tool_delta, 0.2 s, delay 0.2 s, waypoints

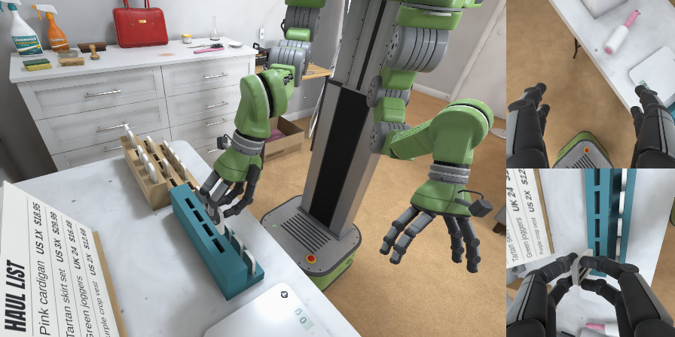R -39 416 400, -26 95 -18, 78 32 53, 3, tips 18 -26 148, 18 -7 134, -18 -7 133, -18 -27 148. L 359 424 309, -8 88 -47, -100 -8 4, 126, tips 18 74 147, 18 -74 147, -18 -74 147, -18 74 147. Base. Camera 611, 3 60 80, 100 -6 0

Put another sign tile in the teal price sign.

R500501503501500500497t500504499i500497498m500497498r500503500 L500500500500500500500 B500500500
